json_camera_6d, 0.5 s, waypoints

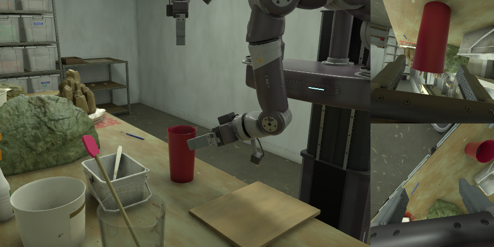R -16 -278 1119, 0 96 29, 2 29 -96, 94. L 51 44 926, -71 25 66, -62 22 -75, 94. Camera 455, 0 -96 -29
{"right": {"position": [-0.016, -0.278, 1.119], "rotation": [1.000, -0.005, 0.023, 0.023, 0.285, -0.958], "gripper": 0.094}, "left": {"position": [0.051, 0.044, 0.926], "rotation": [0.334, 0.943, 0.007, -0.617, 0.224, -0.754], "gripper": 0.094}}

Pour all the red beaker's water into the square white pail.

{"right": {"position": [-0.016, -0.278, 1.119], "rotation": [1.000, -0.005, 0.023, 0.023, 0.284, -0.958], "gripper": 0.094}, "left": {"position": [0.048, 0.056, 0.940], "rotation": [0.326, 0.945, 0.004, -0.629, 0.220, -0.746], "gripper": 0.094}}
